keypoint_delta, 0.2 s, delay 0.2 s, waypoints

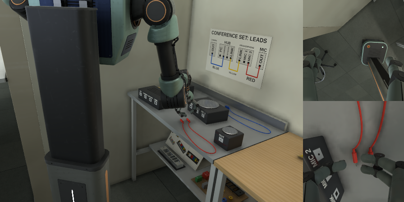R 224 561 1147, 25 97 5, -95 26 -19, 24, tips 0 -21 130, 12 20 130, -12 20 130. L -519 332 1228, 0 100 0, 98 0 -20, 126, tips 0 75 145, 12 -74 147, -12 -74 147. Base. Camera 608, 1 39 92, 100 -3 0

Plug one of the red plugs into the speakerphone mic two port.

R509504502483507498492500498t500505498i500497499m500497499 L495504502497496506517503492t500490500i500510500m500510500 B500500500
